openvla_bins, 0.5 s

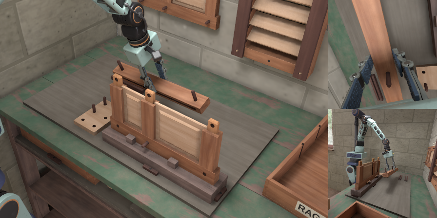R -23 -91 1254, 27 60 75, -59 72 -37, 49. Base. Camera 878, 2 -78 -62

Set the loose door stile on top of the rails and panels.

143 107 52 182 169 96 72 128 128 128
